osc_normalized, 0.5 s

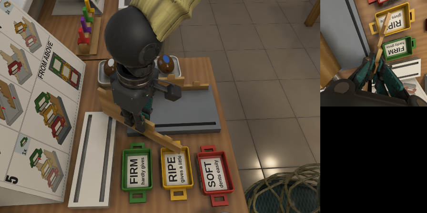R 683 -54 871, 4 0 -100, 36 93 2, 8. Base. Camera 594 229 1339, 7 -57 -82, -99 -15 2

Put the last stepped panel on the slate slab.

[-0.229, -0.116, -0.017, -0.014, -0.015, 0.538, 1.00, 0.000, 0.000, 0.000]
